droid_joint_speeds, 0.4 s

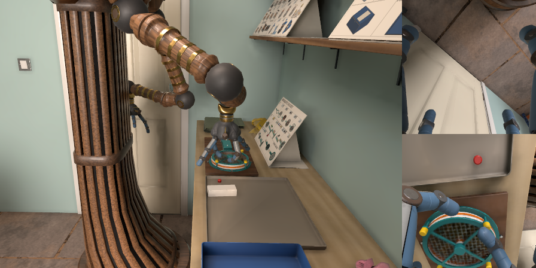R joints 44 68 -123 122 53 -76 -40, 446 -104 77, 1 0 -100, -63 78 0, 47, tips 0 -33 163, 146 0 158, 0 33 163, -146 0 158. L joints 15 27 131 118 -20 -100 -63, -117 519 1, 0 0 -100, 0 -100 0, 195, tips 0 110 179, 110 0 179, 0 -110 179, -110 0 179. Torso joints 509. Base. Camera 337 -1375 611, 0 95 -31, 100 1 2

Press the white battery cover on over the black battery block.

[0.61, 0.08, -0.16, 0.16, -0.08, 0.08, 0.28, 0.76, 0.000, 0.000, 0.000, 0.000, 0.000, 0.000, 0.000, 0.000, 0.000, 0.000, 0.000, 0.000, 0.00, 0.00, 0.00, 0.00, 0.00, 0.00, 0.00, 0.00, 0.000, 0.000, 0.000, 0.000, 0.000, 0.000, 0.000, 0.000, 0.000, 0.000, 0.000, 0.000, 0.000, 0.000, 0.000, 0.000]
